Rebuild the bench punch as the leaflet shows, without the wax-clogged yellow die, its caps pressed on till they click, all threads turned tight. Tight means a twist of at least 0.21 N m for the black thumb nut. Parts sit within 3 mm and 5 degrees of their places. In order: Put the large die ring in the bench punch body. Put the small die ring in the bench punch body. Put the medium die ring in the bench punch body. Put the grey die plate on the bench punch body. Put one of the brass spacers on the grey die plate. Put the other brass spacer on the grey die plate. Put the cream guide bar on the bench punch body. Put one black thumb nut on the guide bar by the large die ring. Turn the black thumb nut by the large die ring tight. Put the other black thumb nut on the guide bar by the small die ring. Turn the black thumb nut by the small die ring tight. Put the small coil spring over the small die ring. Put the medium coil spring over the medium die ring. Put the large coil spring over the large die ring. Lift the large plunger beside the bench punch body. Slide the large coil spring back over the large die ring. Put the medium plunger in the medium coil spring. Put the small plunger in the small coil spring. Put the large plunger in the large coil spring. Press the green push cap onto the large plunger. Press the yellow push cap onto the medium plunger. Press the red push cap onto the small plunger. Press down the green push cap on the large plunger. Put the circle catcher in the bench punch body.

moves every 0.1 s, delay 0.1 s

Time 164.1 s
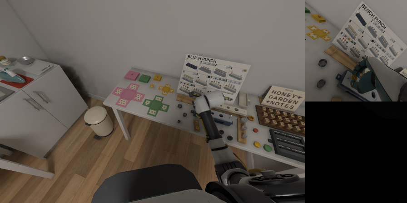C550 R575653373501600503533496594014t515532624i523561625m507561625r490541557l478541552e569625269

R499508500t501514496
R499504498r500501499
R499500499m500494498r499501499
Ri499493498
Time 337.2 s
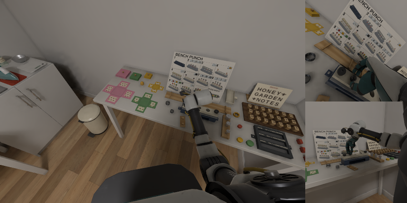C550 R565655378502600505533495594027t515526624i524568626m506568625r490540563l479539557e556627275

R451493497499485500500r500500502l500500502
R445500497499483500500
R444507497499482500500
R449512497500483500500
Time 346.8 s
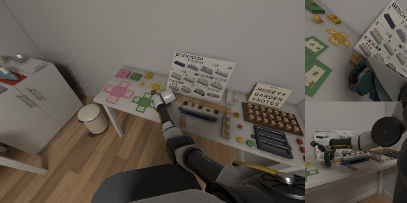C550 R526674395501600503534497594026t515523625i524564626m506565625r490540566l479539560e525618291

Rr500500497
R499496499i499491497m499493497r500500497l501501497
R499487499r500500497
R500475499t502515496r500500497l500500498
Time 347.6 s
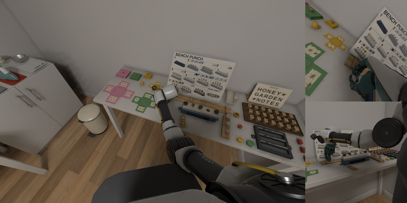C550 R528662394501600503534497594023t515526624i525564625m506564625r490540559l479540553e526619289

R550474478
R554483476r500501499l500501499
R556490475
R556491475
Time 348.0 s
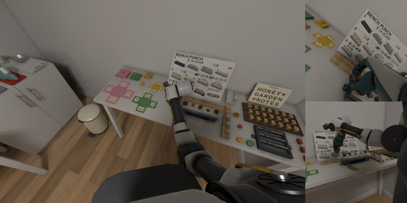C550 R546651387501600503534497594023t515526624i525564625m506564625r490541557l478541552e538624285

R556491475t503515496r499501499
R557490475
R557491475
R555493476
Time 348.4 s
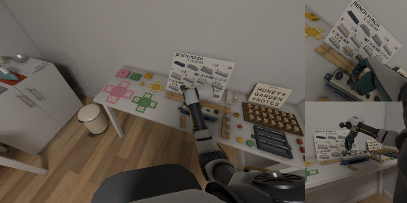C550 R567648378501600503534497594023t516526624i525564625m506564625r490542556l478541551e559625277

R549504478
R541515481
R524522488
R511520494
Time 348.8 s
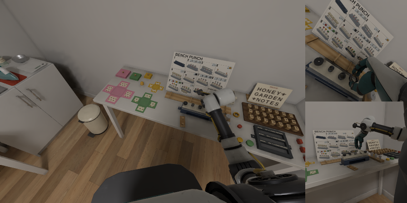C550 R586649371501600503534497594023t516526624i525564625m506564625r489542556l478541551e582620268

R501513499
R499507500
hold
hold
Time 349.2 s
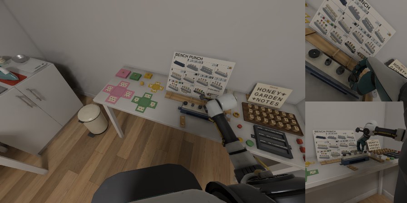C550 R589656369501600503534497594023t516526624i525564625m506564625r489542556l478541551e584620265

hold
R499500499
R499502499
R499503499
R499502500
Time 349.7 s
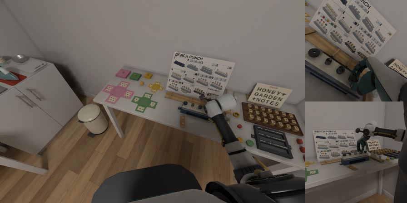C550 R589656369501600503534497594023t516526624i525564625m506564625r489542556l478541551e583620265

R499501500
Rt501511497i498493498m500496499r500501500
Rt500504499i499498499m500499499r500501500
R500499499t500499500i500501500m500501500r500499500
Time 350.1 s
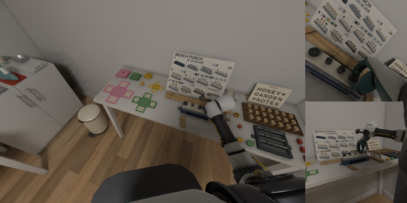C550 R589658369501600503534497594023t516526624i524564625m506564625r489542556l478541551e583620265

Rt500497500i501503500m500503500r500499500
Rt500495500i500505500m500505500
Rt500494500i500508500m500507500r500499502l500499501
R499497500t500498500i499506500r500499506l501498506
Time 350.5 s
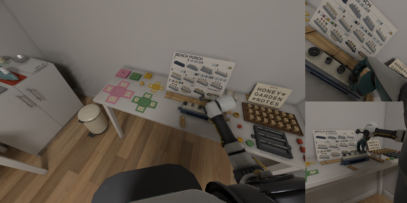C550 R589658369501600503534497594030t516523624i525567625m506568625r490542556l478541551e583620265

R497489503i499503500
R495479508t500497500i499504500m500505500l500499502
R488472521r500500502l500500502
R482471533i500503500r500500502
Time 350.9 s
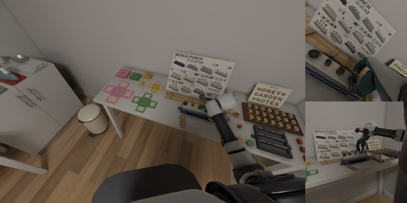C550 R588655371501600503534497594039t515520624i524574625m506574625r490541562l478539557e583620266

R480476535
R484483527r500500502l501500502
R491491515r500500502
hold
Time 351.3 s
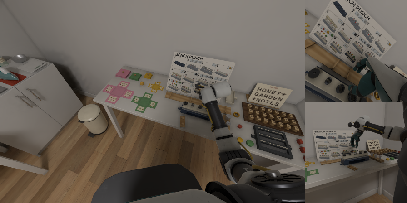C550 R583646382501600503534497594045t515517624i524577626m506577625r490541564l478539558e573620279

hold
R500498498
hold
B499499500
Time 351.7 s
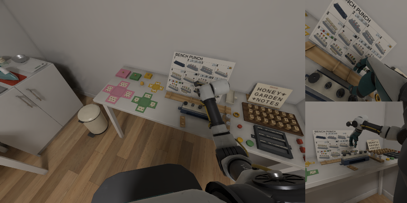C550 R582646383501600503534497594045t515517624i524577626m506577625r490541566l479539559e571620281

B495495500
B490490500
B484484499
B479479499
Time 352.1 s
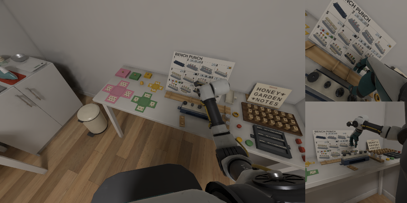C550 R583646383501600503534497594045t515517624i524577626m506577625r490541566l479539559e573620280

B474475499
B471472499
B469470499
B468469499
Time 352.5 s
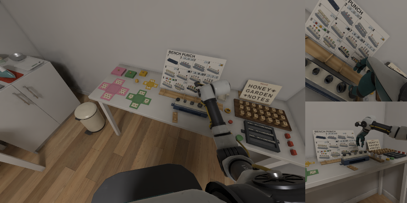C550 R582646383501600503534497594045t515517624i524577626m506577625r490541566l479539559e572620281

B466467499
B467468499
B469469499
B472472499
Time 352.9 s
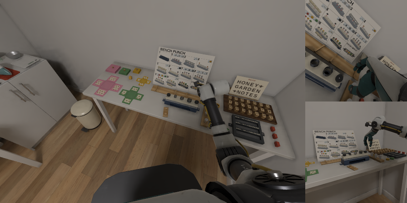C550 R582645383501600503534497594045t515517624i524577626m506577625r490541566l479539559e571620281

B475476499
B479480499
B484485499
B490490499
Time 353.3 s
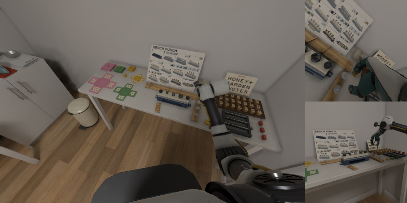C550 R581645383501600503534497594045t515517624i524577626m506577625r490541566l479539559e570620282

B495495500
hold
hold
hold
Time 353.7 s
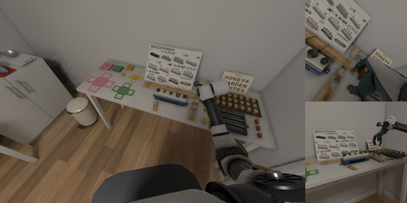C550 R581645383501600503534497594045t515517624i524577626m506577625r490541566l479539559e570620282

hold
hold
hold
hold
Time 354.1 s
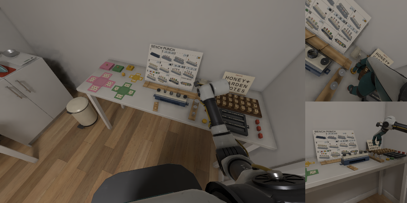C550 R582646383501600503534497594045t515517624i524577626m506577625r490541566l479539559e571620281

hold
R495503506
R492508514
R487516523500499500500
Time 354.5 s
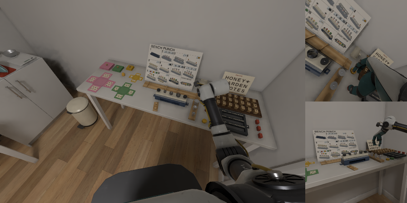C550 R582646384501600503534497594045t515517624i524577626m506577625r490541566l479539559e571620282

R486519526
R488519519
R494515509
R498509501
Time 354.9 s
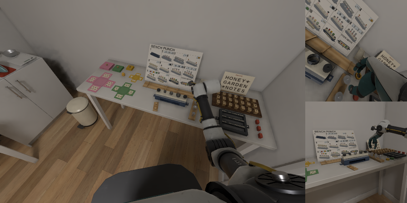C550 R577653392501600502533497594045t515517624i524577626m506577625r490541566l479539559e562618289

R500504499
hold
hold
hold
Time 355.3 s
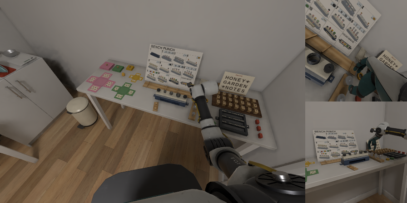C550 R577656393501600503533497594045t515517624i524577626m506577625r490541566l479539559e561619289

R500508499
R501518498
R501526497
R500523498t500505500i500495500m500496500
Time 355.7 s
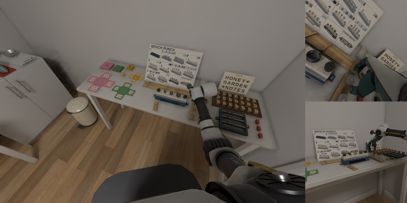C550 R577661393501600503533497594045t515517624i524577626m506577625r490541566l479539559e561619289

R499514499
Rt500505500i500495500m500496500
Rt500504500i500495500m500496500
Rt500504500i500495500m500496501
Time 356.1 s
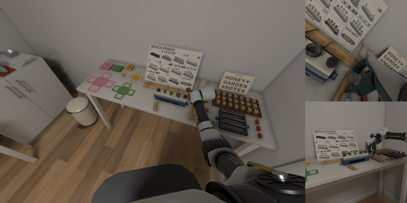C550 R577666393501600503533497594035t515522624i524571626m506573625r490541566l479539559e560619288

Rt499504500i500494500m500496501
Rt500499500i500494500m500495500
R500498499i500499500m500494500
Rt500499500m500494500
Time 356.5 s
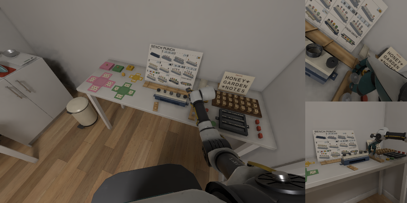C550 R577666393501600503533497594029t515522625i524566626m506567626r490541566l479539559e560619288

Rt500502500i500497500m500499500
Rt500510498i499494498m500498498r500500499l500500499
Rt501517497i499491498m500495497r500500497l500500497
Rt501516496m500494497
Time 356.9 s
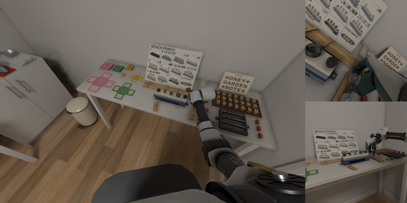C550 R578666393501600503533497594028t515523624i524565626m506565625r490541565l479539559e560619288

Ri499491498m500494498r500500497
R499496499r500500497l501501498
R499488499l501501498
R498478499r500500497l501501498
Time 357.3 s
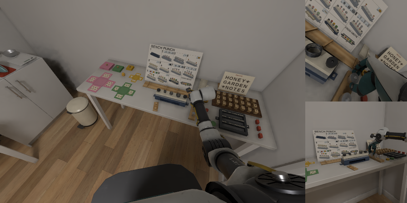C550 R577666393501600503533497594026t515524624i524565626m506565625r490541561l479540556e560619288

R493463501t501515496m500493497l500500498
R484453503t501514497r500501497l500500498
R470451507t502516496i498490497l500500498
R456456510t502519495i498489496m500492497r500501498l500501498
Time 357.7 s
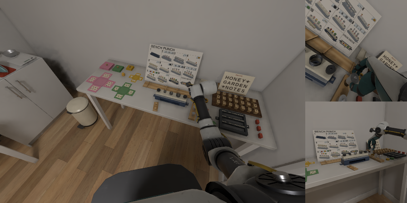C550 R574653394501600503533497594026t515524624i524565626m506565625r490541558l479540553e560619289

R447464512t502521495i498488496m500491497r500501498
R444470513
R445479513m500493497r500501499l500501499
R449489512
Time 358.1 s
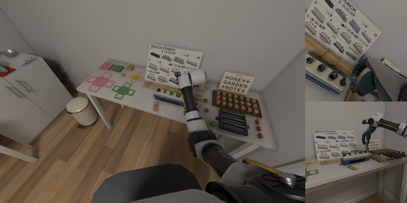C550 R555641398501600503533497594017t515529624i524561625m506562624r490542556l478541551e547616296

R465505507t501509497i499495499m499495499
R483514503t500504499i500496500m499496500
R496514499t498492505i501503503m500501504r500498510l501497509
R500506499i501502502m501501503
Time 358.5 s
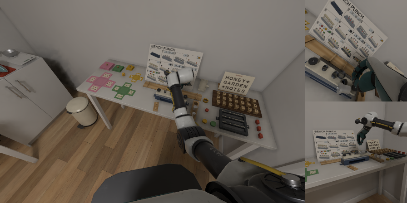C550 R544643401501600503533497594000t516543620i523553623m505554622r490542556l478542551e536614299

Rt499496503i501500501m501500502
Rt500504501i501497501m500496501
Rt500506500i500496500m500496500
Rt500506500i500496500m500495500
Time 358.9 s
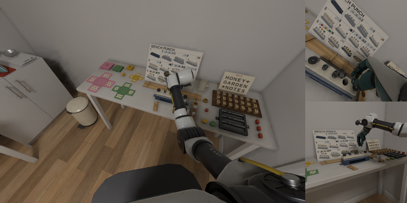C550 R544644401501600503533497594000t515539625i524554626m506554626r490541566l479539560e536614298

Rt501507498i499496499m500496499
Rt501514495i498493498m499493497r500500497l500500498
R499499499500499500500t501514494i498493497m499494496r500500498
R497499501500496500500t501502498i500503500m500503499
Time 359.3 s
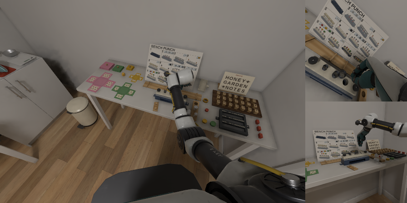C550 R544644401501600503533497594000t515543624i523551625m506551625r490541564l479539559e536614298

R494500504500491500500t500484500i501516501m501516500r500500501l500500501
R491500508500485500500t500475501i501520501m500521501r500500502
R489502509500481500500t500476501i500517500m500520501
R489502509501480500500i499512499
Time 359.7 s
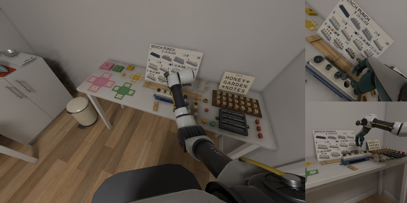C550 R542644403501600503520497598026t515526624i524567626m506568625r490541565l478539559e536613299

R491504507501482500500t500495500m500505500
R492505506501488500500
R494507504500494500500
R496507501
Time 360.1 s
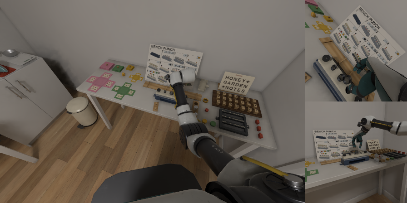C550 R539647406500600503500497600043t515518624i523575625m506575625r490541566l478539559e538612302

hold
R499500499
hold
hold
hold
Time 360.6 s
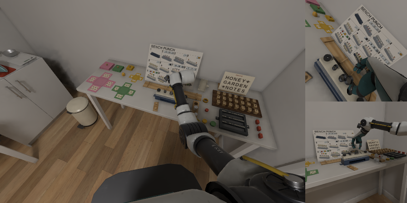C550 R538649407500600503499497600043t515518624i523575625m506576625r490541566l478539559e537611302

hold
R499508499
R499517499
R499523498
R499520499t500506500i500496500m500495500
R499512499
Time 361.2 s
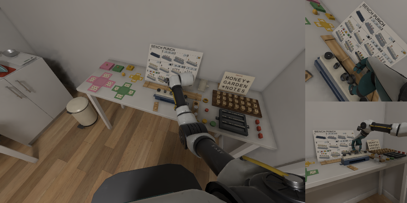C550 R538654407500600503499497600043t515518624i523575625m506576625r490541566l478539559e537611302

R499504499t500506500i500496500m500495500
Rt500505500i500496500m500495500
Rt500504500i500496500m500495500
Rt500504500i500496500m500495500
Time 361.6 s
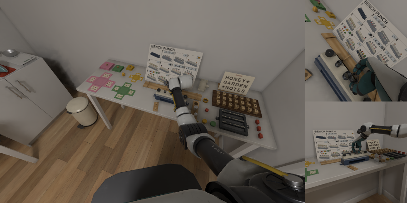C550 R538658407500600503499497600030t515524624i523571625m506569625r490541566l478539559e537612301

Rt500499500i500496500m500499500
Ri500498500
Rt500507499m500497499
Rt501513497i500497499m500494498r500500497l501501498
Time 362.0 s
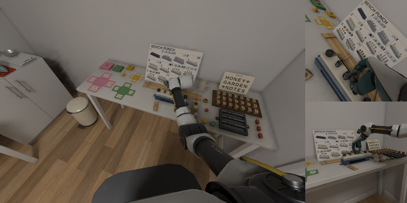C550 R538658407500600503499497600028t515524625i524567625m506567626r490541566l478539559e537612301

R500498498t501510498i500498499m500495498
R502496496t501509498i499496499m500495498r500500497l501501497
R506494492t500509498m500494498r500500497
R509493489t500510498l500500498
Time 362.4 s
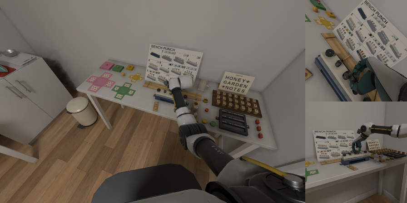C550 R538658407500600503499497600025t516527624i524568625m506566625r490541563l479540557e537612301

R511495487i500495499r500500497l500500498
R511498487r500500497l500500498
R510499488t500511497l500501498
R506499492r500501497l500501498
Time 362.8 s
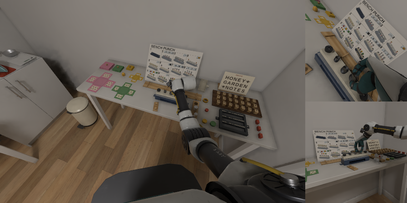C550 R542656403500600503499497600025t516527625i524567625m506566625r490541559l479540554e541615297

Rl500501498
hold
Rr499501499l500501499
hold
hold
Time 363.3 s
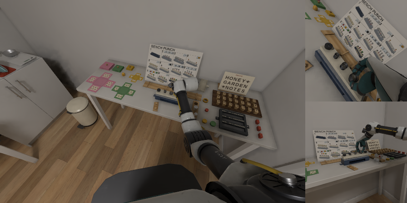C550 R544656401500600503499497600024t516527624i524567625m506566625r490542556l478542551e542617296

R500499499
R500500498
R500501498
R500501498
R500501499
Rt500508498i499496499m500495498r500501500
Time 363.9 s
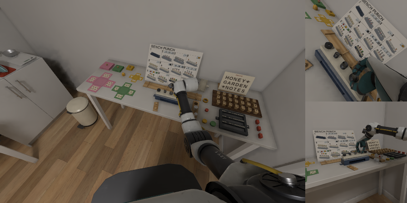C550 R544657401500600503499497600024t516527624i524567625m506566625r490542556l478542551e542617296

Rt500503500i500499500m500498500
Rt500499500i500501500m500501500r500499500
Rt500497500i500503500m500504500r500499500
Rt500495500i500505500m500505500
Rt500495500i500505500m500506500r500500503l501498502
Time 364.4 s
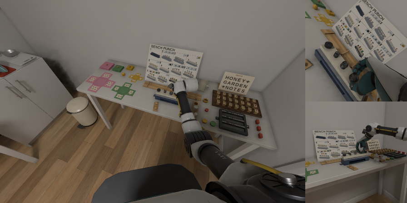C550 R544658401500600503499497600029t516525625i524569625m506569625r490542556l478542551e542617296

R499496499i500503500m500503500r500499504l500499503
R501487497t500499500r500499507l501498505
R505478494501501500500t500499500i500501500m500501500l500499503
R519476484500507500500r500500504
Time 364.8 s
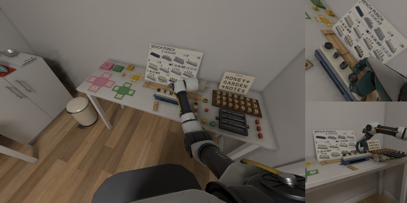C550 R545656400500600503499497600037t515521625i524573625m507573626r490540562l479540555e543617295

R533481472500513500500r500500502l500500502
R544489463500517500500r500500502
R547494461500518500500
R546500462500518500500l500500502
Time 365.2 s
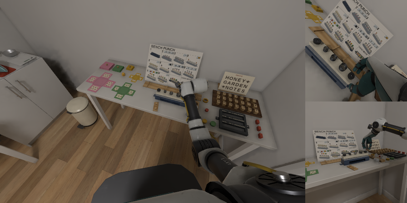C550 R557650391500600504515496599039t515520625i524574625m507574626r490540565l478540558e550621289

R540505466500516500500
R526512477500510500500
R514516488l501499501
R503513496
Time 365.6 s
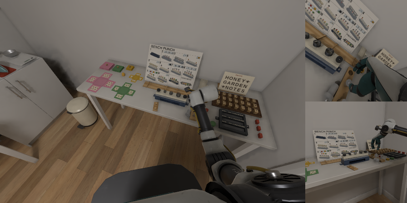C550 R571653380501600504533496594039t515520625i524574625m507574626r490540566l478540559e562625278

R500507499
hold
hold
hold
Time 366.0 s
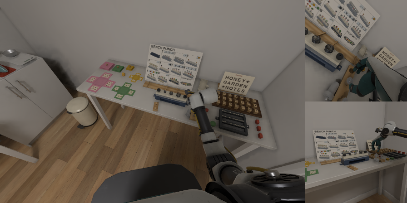C550 R572656380501600504533496594039t515520625i524574625m507574626r490540566l479539560e563625276

R501509498
R502519498
R502526497
R501522499t500505500i500495500m500494500
R500514499
